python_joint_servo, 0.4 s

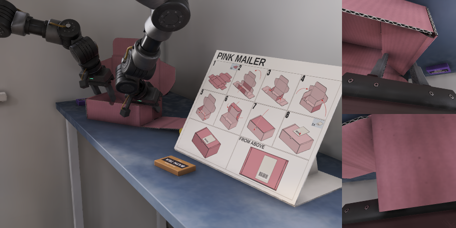R joints 58 18 -120 75 6 -54 113, 614 -135 40, 77 3 -63, -4 100 0, 2. L joints 48 11 -77 72 -42 -60 116, 591 66 64, 50 2 -87, -5 100 0, 50. Torso joints 931. Base. Camera -573 -956 406, 81 52 -26, 54 -84 -1
right.servo_j([1.013, 0.311, -2.102, 1.309, 0.101, -0.943, 1.965])
right.gripper.move(0.002)
left.servo_j([0.842, 0.194, -1.346, 1.253, -0.737, -1.039, 2.031])
left.gripper.move(0.050)
torso.move(0.931)
base.move(0.000, 0.000, 0.000)

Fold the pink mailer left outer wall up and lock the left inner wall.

right.servo_j([1.003, 0.299, -2.134, 1.278, 0.143, -0.928, 1.959])
right.gripper.move(0.000)
left.servo_j([0.844, 0.204, -1.416, 1.196, -0.654, -0.969, 2.003])
left.gripper.move(0.026)
